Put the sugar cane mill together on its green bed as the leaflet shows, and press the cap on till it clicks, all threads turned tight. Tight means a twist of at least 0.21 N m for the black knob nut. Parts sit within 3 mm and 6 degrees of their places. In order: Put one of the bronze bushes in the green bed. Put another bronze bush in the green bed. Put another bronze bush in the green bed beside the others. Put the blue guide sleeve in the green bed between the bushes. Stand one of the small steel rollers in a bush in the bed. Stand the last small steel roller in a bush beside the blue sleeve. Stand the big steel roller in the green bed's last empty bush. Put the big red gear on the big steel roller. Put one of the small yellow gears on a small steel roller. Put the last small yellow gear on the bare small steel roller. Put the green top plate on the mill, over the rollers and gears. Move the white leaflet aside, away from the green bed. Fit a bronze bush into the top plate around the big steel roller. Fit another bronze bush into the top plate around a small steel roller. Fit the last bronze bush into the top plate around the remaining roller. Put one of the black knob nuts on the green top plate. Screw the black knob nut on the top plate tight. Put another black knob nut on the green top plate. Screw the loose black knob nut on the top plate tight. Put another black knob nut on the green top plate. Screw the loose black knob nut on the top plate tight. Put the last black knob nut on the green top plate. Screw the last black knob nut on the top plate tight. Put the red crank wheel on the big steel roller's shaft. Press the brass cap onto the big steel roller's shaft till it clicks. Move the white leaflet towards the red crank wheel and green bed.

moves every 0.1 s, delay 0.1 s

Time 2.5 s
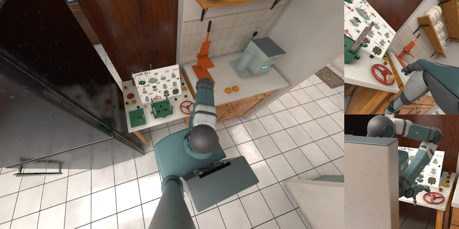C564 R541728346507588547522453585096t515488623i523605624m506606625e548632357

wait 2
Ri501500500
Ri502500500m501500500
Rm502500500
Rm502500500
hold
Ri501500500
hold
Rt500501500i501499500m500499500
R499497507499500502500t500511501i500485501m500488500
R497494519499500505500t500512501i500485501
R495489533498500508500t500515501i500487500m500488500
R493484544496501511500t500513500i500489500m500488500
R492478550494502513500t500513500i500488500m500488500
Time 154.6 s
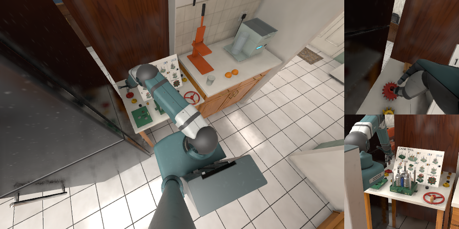C564 R404702406466593490472500596009t515529625i515564626m506543574e476593338

R488527516
R490525514
R494521509
R498519504
R500514501
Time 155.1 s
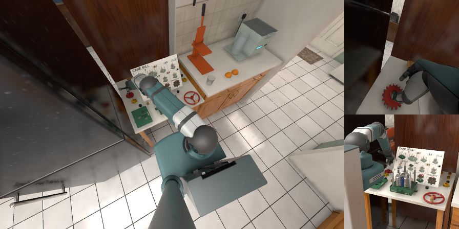C564 R399715413465593490473500596022t515521625i515573626m506543574e474612340

R501509500
R501504500
hold
hold
R500500500
hold
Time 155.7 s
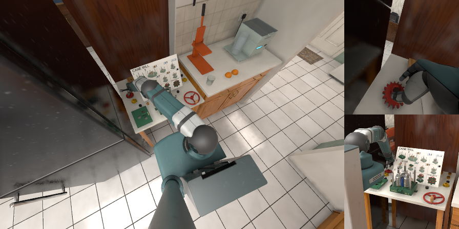C564 R399719413464593491473499596022t515521625i515573626m506543574e474617340

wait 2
R501506500500501501500
R501512500
R500514500
R500512500
R500509499
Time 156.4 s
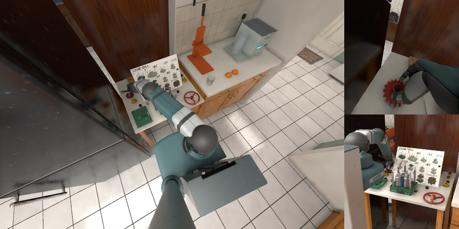C564 R399724413464593491473499596022t515521625i515573626m506543574e475622339

R501506500
R500503500
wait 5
Rt500499500
hold
hold
Rt500505500i500493499
hold
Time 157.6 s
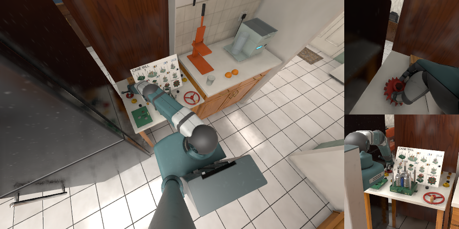C564 R398726413464593491473499596022t515521624i515573626m506543574e475624339

Ri500493500
Rt499500500i500498500
Rt500507498i501493498
Rt501515496i502486496m500500497
Rt502521494i503482494
Rt501519495m500500497
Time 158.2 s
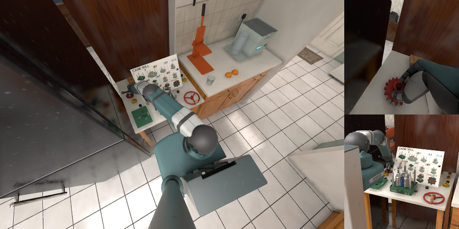C564 R399726413464593491473499596015t516525624i515567625m506543573e475624339

Rt501519495i503482494m500500497
Rt500513497i501488497m500500497
Rt500511498i501490498m500500497
Rt500509498i500492498m500500497
Rm500500497
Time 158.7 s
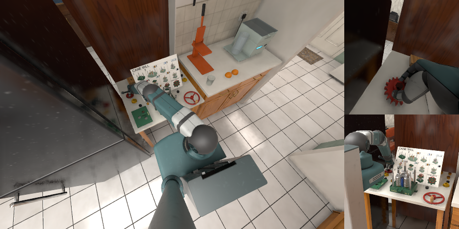C564 R399726413464593491473499596015t516525624i516567625m507543568e475624339

Rt500511498i501489497m500500497
R501494501t501513497i502487496m500500497
R501483500500500499500t501515496i502485496m500501498
R501467499500499499500t501517495i502484495
R504453496499499498500t501519495i502483495m500501499
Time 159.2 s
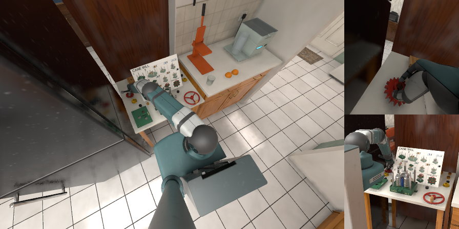C564 R399720413464593491473499596014t516526624i515566625m507544564e475616339

R510448490498497495500m500501499
R516450483497495492500
R521454477495494490500i503482494
R525458473494494489500
R530462474495495490500
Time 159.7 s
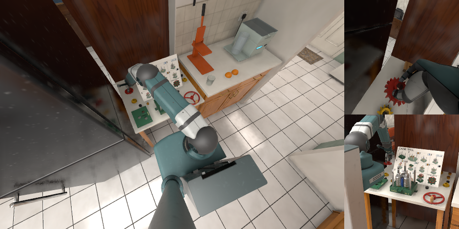C564 R407698405476596484467507594014t516527624i515566625m507545563e476592338

R536465478496496492500
R542469485498500495500
R547473491500504499500
R550476495502507502500
R552477498503509503500
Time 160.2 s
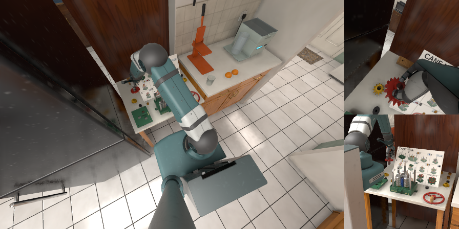C564 R427683396483597482468512594014t516527624i515566625m507545563e486568332

R553477499503509504500
R552476498503510504500
R550473497503510503500
R549471496502510503500
R549471495501510503500
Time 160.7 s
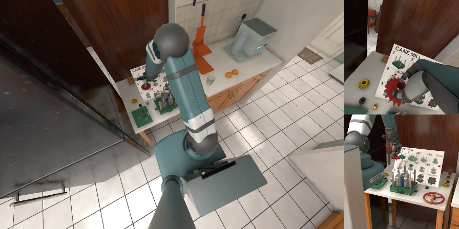C564 R452670395473596492484504599014t515527624i515566625m507545563e500551326

R550473494501511503500
R549480494501512503500
R548491495502512504500
R542502496502511504500
R533509498502510503500
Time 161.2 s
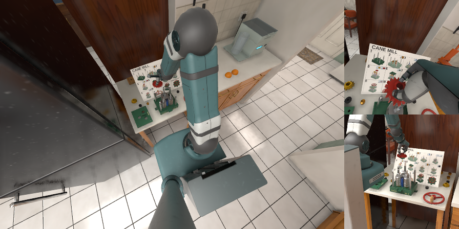C564 R476661392466594501504500600014t515527624i515566625m507545563e514540317

R523510499501507502500
R514507499501504501500
R508503500
R504500500500501500500
hold
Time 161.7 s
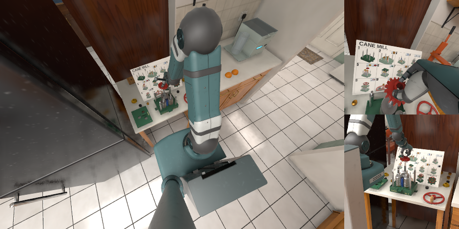C564 R484665392464593506513499599014t515527624i515566625m507545563e517541319

hold
hold
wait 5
R501502500
R501505500
R501510500
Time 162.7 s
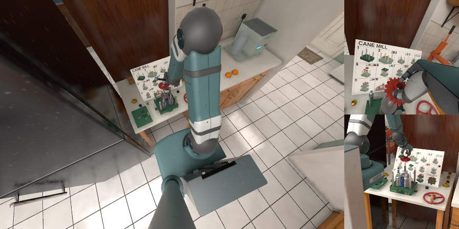C564 R485665392464593506513499599014t515527624i515566625m507545563e517541319

R501514500
R501517500
R500520500
R500521500
R500521499
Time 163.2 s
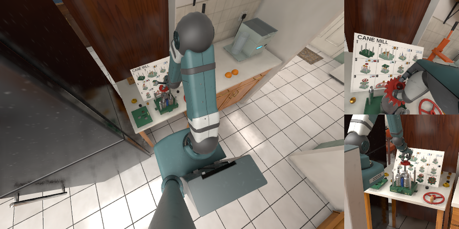C564 R485674392464593506513499599014t515527624i515566625m507545563e515545325

R500521499
R500520499
R500518500
R500516500
R500513500
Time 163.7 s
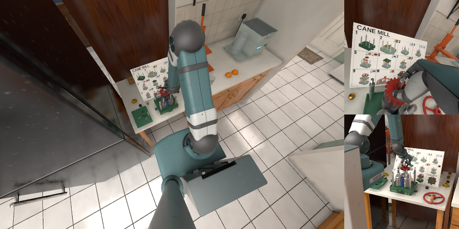C564 R485686392464593506513499599014t515527624i515566625m507545563e512554335

R500509499
R500504499
hold
hold
hold
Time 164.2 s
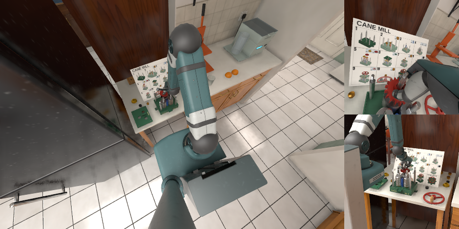C564 R484688392464593506513499599014t515527624i515566625m507545563e511556337

R500500500500499499500
R500501500500497497500
R499501500500494495500
R498501500499492493500
R498501500499491492500
